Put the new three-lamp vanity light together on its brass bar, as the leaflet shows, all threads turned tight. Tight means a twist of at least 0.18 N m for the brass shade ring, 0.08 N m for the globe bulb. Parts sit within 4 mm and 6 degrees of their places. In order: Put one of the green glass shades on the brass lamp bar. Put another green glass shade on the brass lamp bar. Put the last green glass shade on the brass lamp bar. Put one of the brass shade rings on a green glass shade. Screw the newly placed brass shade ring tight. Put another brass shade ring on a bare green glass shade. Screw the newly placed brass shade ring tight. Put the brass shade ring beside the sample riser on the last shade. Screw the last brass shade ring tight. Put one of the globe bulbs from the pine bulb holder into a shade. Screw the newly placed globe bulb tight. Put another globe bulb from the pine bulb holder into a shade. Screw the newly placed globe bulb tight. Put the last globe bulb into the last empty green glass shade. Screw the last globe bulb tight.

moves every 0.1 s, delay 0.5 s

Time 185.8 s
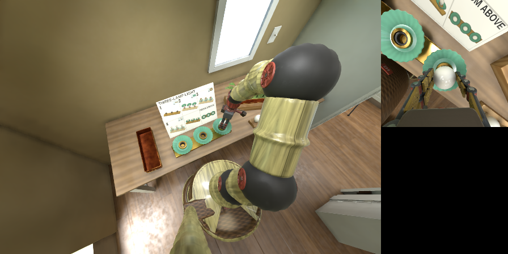C562 R561694359500600500549500587056e552542295

R500499499500557501500
R500499498500557501500
R500499499500556501500
R500499499501556501500
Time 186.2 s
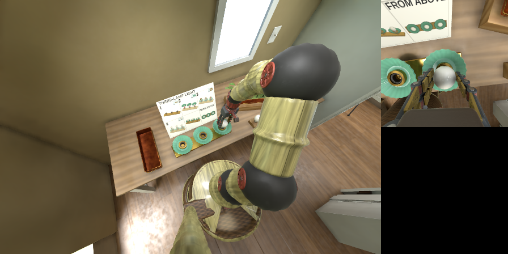C562 R561694359500600500597500523056e551542295

R500499499501556501500
R500499499501556501500
R500499499501557501500
R500499499502557501500
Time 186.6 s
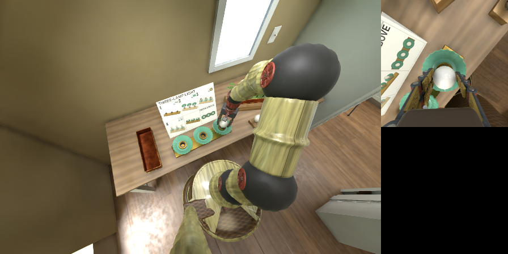C562 R561695359501600500583499444056e551543295

R500499499502557501500
R500499499501556500500
R500499499501556500500
R500499499501556500500
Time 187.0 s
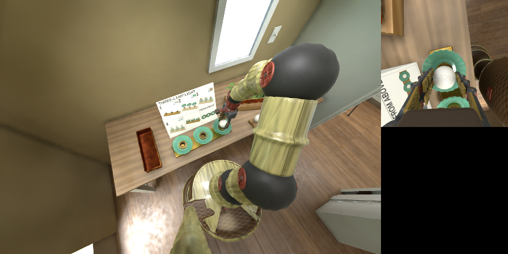C562 R561695359501600499515499401056e552543296

R500499499501556500500
R500499499500542500500
R500499499500520500500
hold
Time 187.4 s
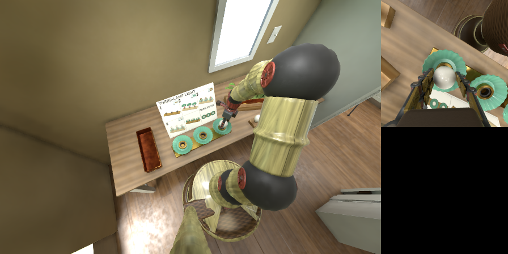C562 R561695359500600499437499422056e552543296

hold
R500499499500500500510
hold
hold
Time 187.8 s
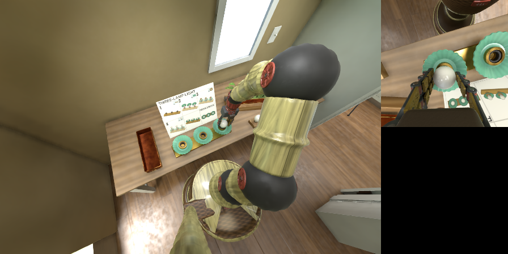C562 R561695359500600500401500486056e552543296

hold
hold
hold
R500498499500495500500
R500498499500475500500
